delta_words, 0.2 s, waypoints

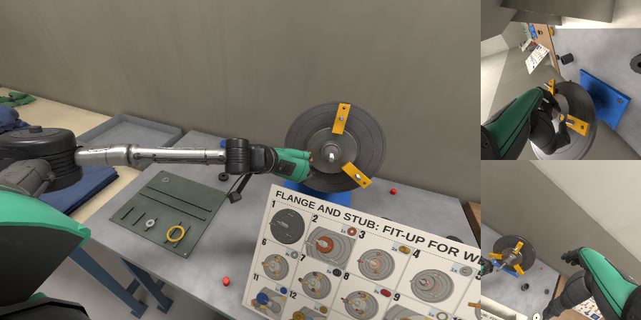R 336 -29 266, 0 100 0, 43 0 90, 96, tips 15 -12 123, 21 106 124, 4 106 125, -13 107 122, -28 104 102. L 149 377 425, 38 42 83, -86 -16 48, 11, tips 17 -29 107, 18 -64 108, 6 -45 63, -10 -43 56, -22 -42 51. Base. Head 26 39. Camera 564, -1 65 76, 100 1 0

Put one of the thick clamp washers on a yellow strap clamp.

R right 0 L right 1 down 1 away 4 tipaway 1 close 11t500493497i501508496m500500500r500501500l501501501
